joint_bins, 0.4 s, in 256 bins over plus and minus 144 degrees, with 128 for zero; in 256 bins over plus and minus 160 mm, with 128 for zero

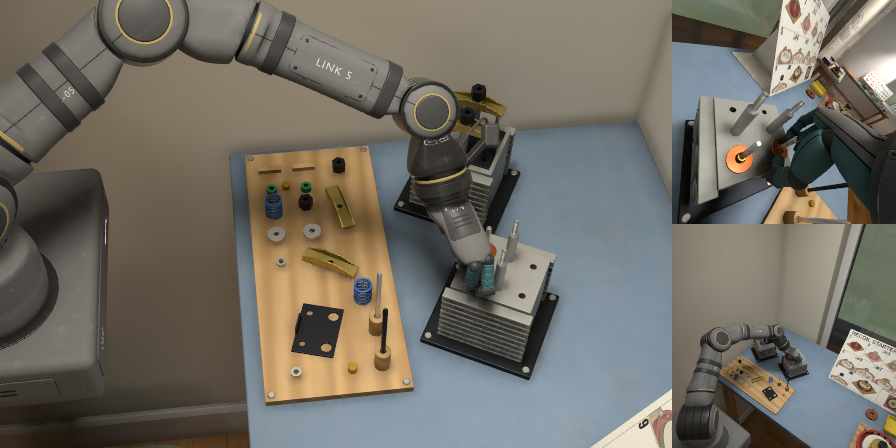R joints -40 63 -50 74 8 51 88, 601 -11 94, 9 2 -100, 20 -98 0, 12, tips 13 22 90, 14 56 92, 5 37 55. Torso joints 580. Base. Camera 355 -720 1071, 8 64 -77, 99 -12 0

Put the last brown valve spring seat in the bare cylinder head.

128 128 128 128 128 128 128 39 128 126 128 128 133 129 128 128 128 128 128 128 128
